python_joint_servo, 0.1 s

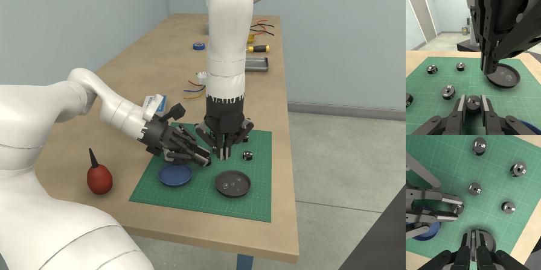R joints 28 37 -23 82 15 64 96, 452 11 919, 0 0 -100, -52 -85 0, 4. L joints -5 78 -52 47 -2 95 113, 516 31 876, -66 -56 -50, -65 76 0, 24. Camera 102 362 1307, 63 -53 -57, -65 -76 -2
right.servo_j([0.484, 0.642, -0.393, 1.430, 0.261, 1.118, 1.675])
right.gripper.move(0.004)
left.servo_j([-0.081, 1.359, -0.915, 0.825, -0.037, 1.664, 1.978])
left.gripper.move(0.024)

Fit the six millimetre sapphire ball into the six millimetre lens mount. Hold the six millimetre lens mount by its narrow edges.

right.servo_j([0.482, 0.663, -0.347, 1.404, 0.238, 1.113, 1.563])
right.gripper.move(0.000)
left.gripper.move(0.022)
